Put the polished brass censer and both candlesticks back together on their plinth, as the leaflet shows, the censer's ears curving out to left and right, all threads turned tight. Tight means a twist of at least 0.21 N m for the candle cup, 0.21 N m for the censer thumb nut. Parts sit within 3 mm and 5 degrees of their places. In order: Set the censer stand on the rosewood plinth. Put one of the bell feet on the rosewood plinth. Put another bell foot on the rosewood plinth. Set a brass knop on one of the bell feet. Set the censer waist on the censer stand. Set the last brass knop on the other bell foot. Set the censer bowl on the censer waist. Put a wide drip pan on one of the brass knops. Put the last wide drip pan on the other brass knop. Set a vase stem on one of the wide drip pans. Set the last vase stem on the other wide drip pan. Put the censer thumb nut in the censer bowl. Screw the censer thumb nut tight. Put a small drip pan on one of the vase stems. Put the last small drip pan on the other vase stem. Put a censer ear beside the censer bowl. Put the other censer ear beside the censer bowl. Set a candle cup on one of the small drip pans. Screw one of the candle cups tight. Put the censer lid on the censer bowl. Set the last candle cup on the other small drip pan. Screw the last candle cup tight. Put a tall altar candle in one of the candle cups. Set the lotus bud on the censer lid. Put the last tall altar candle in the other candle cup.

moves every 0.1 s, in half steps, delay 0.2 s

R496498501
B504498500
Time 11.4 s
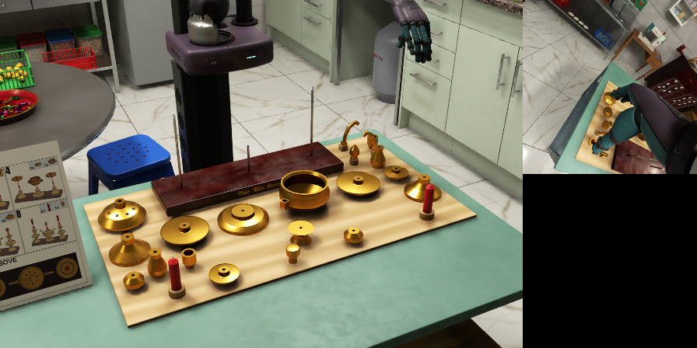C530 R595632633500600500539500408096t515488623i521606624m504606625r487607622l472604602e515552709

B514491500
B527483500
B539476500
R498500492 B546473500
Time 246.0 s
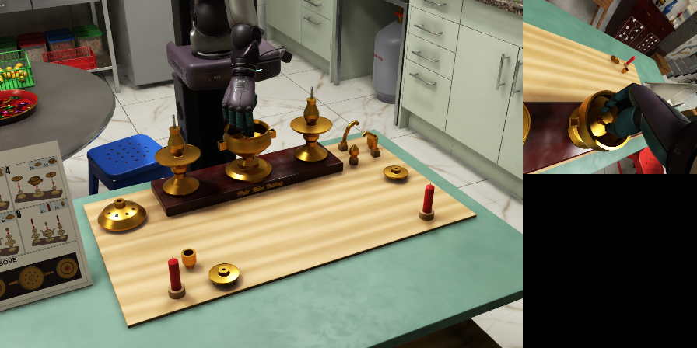C530 R488666586500600500485500401009t505528625i525558627m507544570r490542562l478541556e472534647

Rt512516495i496486494
Ri498485495
Rt502499499i497501500
Rt500496500i498504500
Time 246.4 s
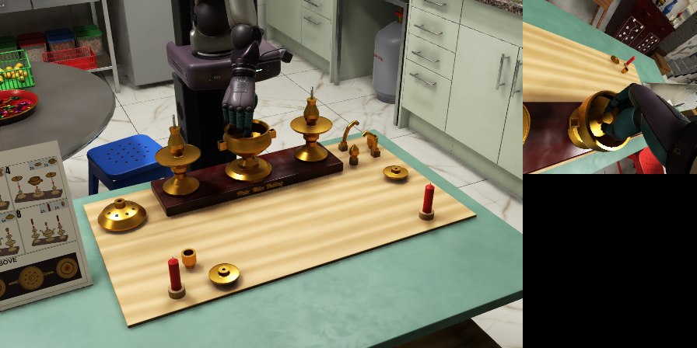C530 R488666586500600500485500401012t515526625i517562626m507544570r490542562l478541556e472534647

Rt499495500i500504500
Rt495497500i504502500
Rt489501500i510499500
Rt485506500i514495500
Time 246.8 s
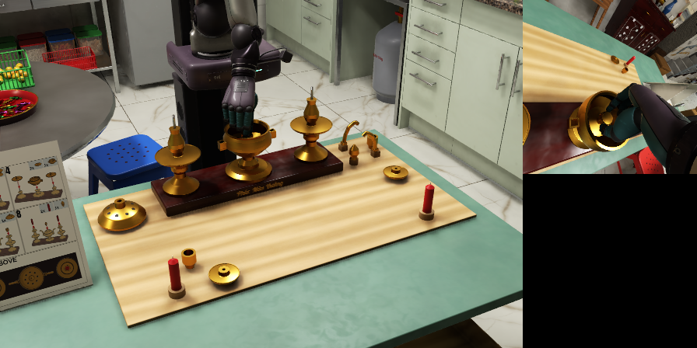C530 R488666586500600500485500401018t514522625i516566626m507544570r490542562l478541556e472534647

Rt486508500i513493500
Rt495510500i506491499
Rt505512499i497488497
Rt512515498i491484495
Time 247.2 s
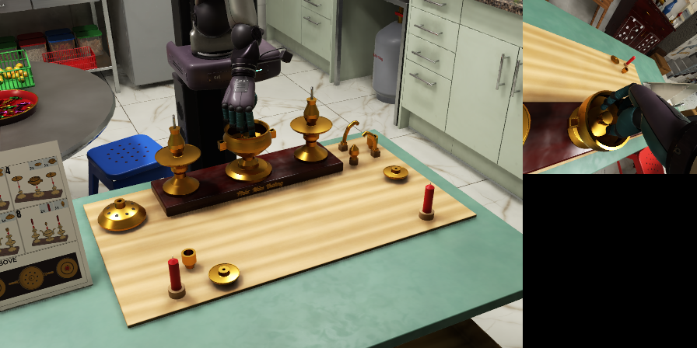C530 R488666586500600500485500401008t498528625i532559627m507544570r490542562l478541556e472534647

Rt514510499
Ri493489496
Rt514510499
Rt513511498i493489495
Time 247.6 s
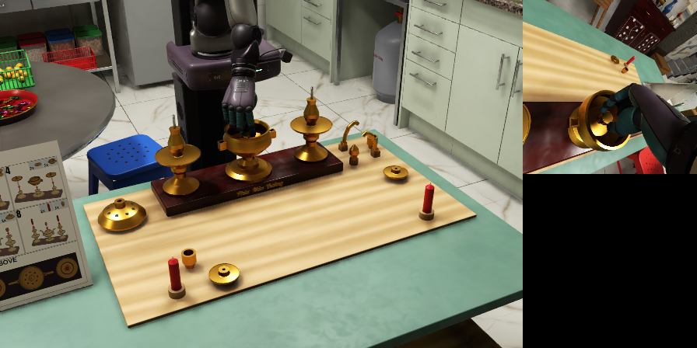C530 R488666586500600500485500401004t502530625i528555626m507544570r490542562l478541556e472534647

Rt513512497i493489495
Rt514513496
Rt513515496i494487495
Rt512516496
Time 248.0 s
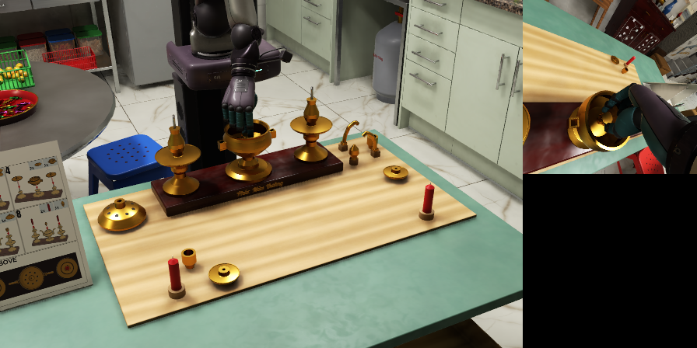C530 R488666586500600500485500401010t507527625i523559627m507544570r490542562l478541556e472534647

Ri496486495
Rt503500499i496501499
Rt502498499i498503499
Rt501496499i500505500
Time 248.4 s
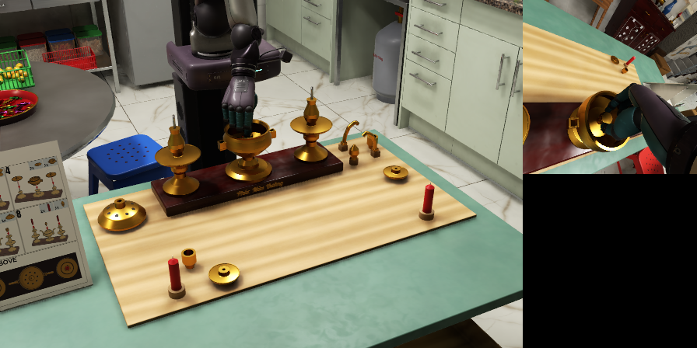C530 R488666586500600500485500401013t514525625i516562627m507544570r490542562l478541556e472534647

R498500502t498497500i503503500
Rt492499500i508500500
Rt486504500i513496500
Rt485507500i514493500
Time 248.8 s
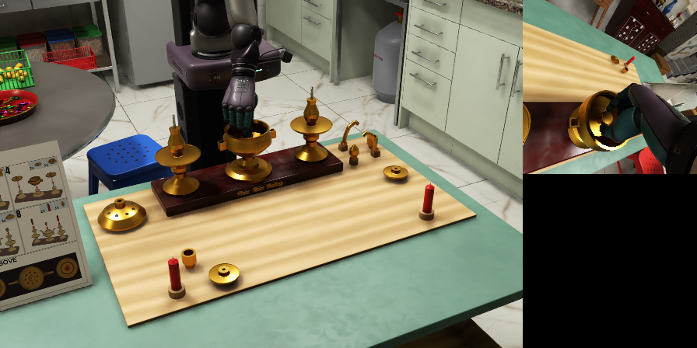C530 R488666586500600500485500401018t512522625i518566626m507544570r490542562l478541556e472534647

Rt491509500i508492500
Rt501511500i500489499
Rt510514499i493485496
Rt512515498i491484495
